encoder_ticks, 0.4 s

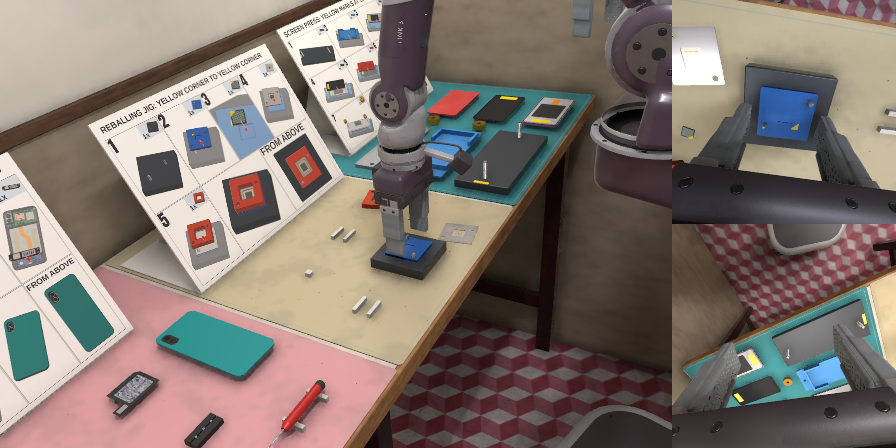R joints -7 -12 25 122 0 45 7, 312 -157 272, 0 0 -100, 0 100 0, 94. L joints 16 30 37 104 -1 10 -3, 366 280 47, -1 0 -100, -22 97 0, 64. Torso joints 741. Base. Camera -209 881 570, 67 -54 -51, -67 -73 -11
1968,1912,2338,3433,2048,2557,2128,94,2235,2387,2464,3229,2039,2165,2015,64,741,0,0,2048

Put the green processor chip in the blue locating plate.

1968,1912,2338,3433,2048,2558,2128,94,2161,2371,2432,3219,2036,2221,1744,20,741,0,0,2048
